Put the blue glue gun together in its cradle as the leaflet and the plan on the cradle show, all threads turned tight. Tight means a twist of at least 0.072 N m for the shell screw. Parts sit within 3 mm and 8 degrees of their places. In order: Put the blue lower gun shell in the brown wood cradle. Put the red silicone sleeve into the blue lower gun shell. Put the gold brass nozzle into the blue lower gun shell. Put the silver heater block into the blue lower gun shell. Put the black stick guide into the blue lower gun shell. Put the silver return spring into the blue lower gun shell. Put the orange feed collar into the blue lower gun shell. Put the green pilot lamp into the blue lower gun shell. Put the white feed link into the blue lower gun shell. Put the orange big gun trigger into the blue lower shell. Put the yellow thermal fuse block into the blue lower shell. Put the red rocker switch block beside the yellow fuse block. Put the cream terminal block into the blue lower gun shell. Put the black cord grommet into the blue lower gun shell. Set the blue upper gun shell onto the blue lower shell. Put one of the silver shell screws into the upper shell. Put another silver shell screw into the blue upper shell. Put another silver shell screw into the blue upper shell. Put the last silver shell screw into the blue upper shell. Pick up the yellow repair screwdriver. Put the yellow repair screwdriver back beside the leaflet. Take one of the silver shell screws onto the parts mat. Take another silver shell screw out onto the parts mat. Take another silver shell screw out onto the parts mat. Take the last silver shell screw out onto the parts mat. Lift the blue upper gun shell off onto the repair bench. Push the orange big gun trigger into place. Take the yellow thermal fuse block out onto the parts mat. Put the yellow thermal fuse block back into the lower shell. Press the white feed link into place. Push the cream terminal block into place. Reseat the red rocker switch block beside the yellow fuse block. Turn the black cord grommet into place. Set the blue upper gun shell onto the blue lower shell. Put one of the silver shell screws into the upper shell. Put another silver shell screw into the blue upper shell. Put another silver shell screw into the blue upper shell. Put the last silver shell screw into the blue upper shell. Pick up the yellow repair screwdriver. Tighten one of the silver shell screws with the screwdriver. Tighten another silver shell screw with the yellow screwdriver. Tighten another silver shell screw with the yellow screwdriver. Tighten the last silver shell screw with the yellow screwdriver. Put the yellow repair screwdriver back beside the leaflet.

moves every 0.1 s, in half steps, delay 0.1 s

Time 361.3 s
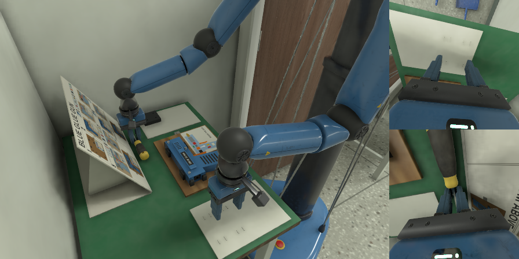C539 R441663435500600500411500454009e512575460 L521646345500600500412500452056e595595374

hold
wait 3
R502496500 L500496500
R500484500e500484500 L500484500e500484500
R500466500e498464498 L500466500e500466500
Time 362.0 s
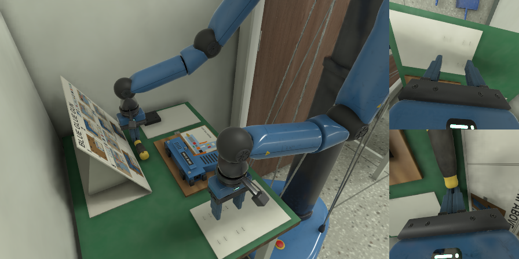C539 R442662435500600500411500454005e512575460 L521645345500600500412500452056e595595374

R500452500e500456500 L500454500e500456500
R502446502e506462502 L502448500e500458500
R502448502e504462502 L502450500e500460500
R500456500e500460500 L500456500e500460500
